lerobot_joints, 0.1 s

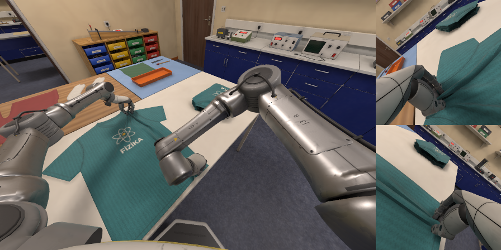R joints 95 12 -102 114 -112 97 -17, 387 8 817, 0 1 -100, 79 -62 -1, 11, tips 16 35 135, 25 61 135, 7 61 135, -11 54 132. L joints 52 58 -48 60 97 -54 -37, 755 475 817, 0 0 -100, -79 61 0, 12, tips 16 -34 134, 25 -63 135, 7 -60 135, -11 -54 132. Torso joints 679. Base. Head 6 46. Camera 134 10 1379, 69 7 -72, 10 -100 0
{"right_j1.pos": 94.6, "right_j2.pos": 12.0, "right_j3.pos": -101.7, "right_j4.pos": 114.2, "right_j5.pos": -111.9, "right_j6.pos": 97.1, "right_j7.pos": -17.3, "right_grip.pos": 10, "right_thumb_x.pos": 15.8, "right_thumb_y.pos": 34.5, "right_thumb_z.pos": 134.9, "right_index_x.pos": 25.1, "right_index_y.pos": 61.2, "right_index_z.pos": 135.3, "right_middle_x.pos": 6.7, "right_middle_y.pos": 61.3, "right_middle_z.pos": 135.0, "right_ring_x.pos": -11.1, "right_ring_y.pos": 54.1, "right_ring_z.pos": 131.8, "left_j1.pos": 52.1, "left_j2.pos": 58.2, "left_j3.pos": -48.2, "left_j4.pos": 60.4, "left_j5.pos": 97.1, "left_j6.pos": -54.0, "left_j7.pos": -37.0, "left_grip.pos": 11, "left_thumb_x.pos": 15.8, "left_thumb_y.pos": -33.7, "left_thumb_z.pos": 134.3, "left_index_x.pos": 25.1, "left_index_y.pos": -62.7, "left_index_z.pos": 135.1, "left_middle_x.pos": 6.6, "left_middle_y.pos": -60.4, "left_middle_z.pos": 135.1, "left_ring_x.pos": -11.0, "left_ring_y.pos": -54.0, "left_ring_z.pos": 131.8, "t1.pos": 679.3, "forward.pos": 0.0, "left.pos": 0.0, "turn_left.pos": 0.0, "pan.pos": 5.6, "tilt.pos": 45.8}

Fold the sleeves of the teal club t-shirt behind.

{"right_j1.pos": 94.4, "right_j2.pos": 11.9, "right_j3.pos": -102.0, "right_j4.pos": 113.9, "right_j5.pos": -112.1, "right_j6.pos": 97.0, "right_j7.pos": -17.4, "right_grip.pos": 0, "right_thumb_x.pos": 16.9, "right_thumb_y.pos": 41.5, "right_thumb_z.pos": 133.8, "right_index_x.pos": 25.1, "right_index_y.pos": 56.2, "right_index_z.pos": 135.3, "right_middle_x.pos": 6.7, "right_middle_y.pos": 57.3, "right_middle_z.pos": 135.0, "right_ring_x.pos": -11.1, "right_ring_y.pos": 50.9, "right_ring_z.pos": 131.7, "left_j1.pos": 51.9, "left_j2.pos": 57.8, "left_j3.pos": -48.2, "left_j4.pos": 59.9, "left_j5.pos": 97.3, "left_j6.pos": -53.9, "left_j7.pos": -37.6, "left_grip.pos": 0, "left_thumb_x.pos": 16.8, "left_thumb_y.pos": -38.7, "left_thumb_z.pos": 134.3, "left_index_x.pos": 25.1, "left_index_y.pos": -58.7, "left_index_z.pos": 135.1, "left_middle_x.pos": 6.6, "left_middle_y.pos": -55.4, "left_middle_z.pos": 135.1, "left_ring_x.pos": -11.0, "left_ring_y.pos": -51.8, "left_ring_z.pos": 131.7, "t1.pos": 678.7, "forward.pos": 0.0, "left.pos": 0.0, "turn_left.pos": 0.0, "pan.pos": 5.6, "tilt.pos": 45.8}
